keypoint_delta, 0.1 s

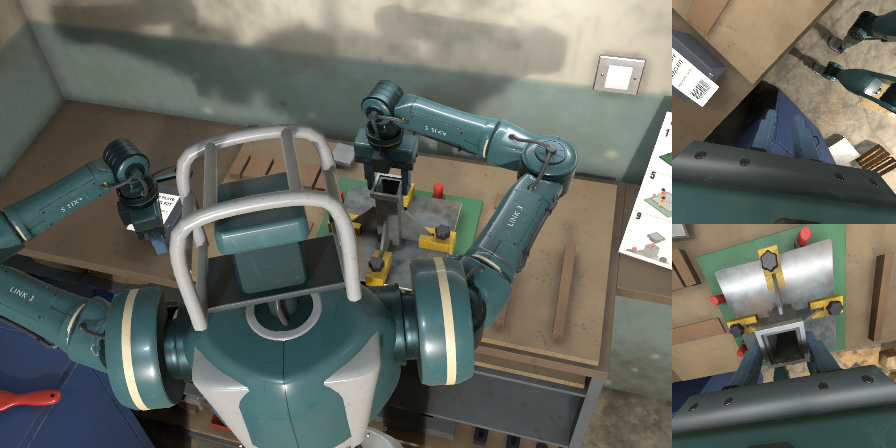R 4 1071 1013, 0 100 -1, 95 -1 -30, 57. L -427 1059 896, 0 100 0, 29 0 -96, 24. Base. Camera 1280, -7 76 65, 100 9 0

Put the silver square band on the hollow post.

R501505499509500498490500504 L500500500 B500500500
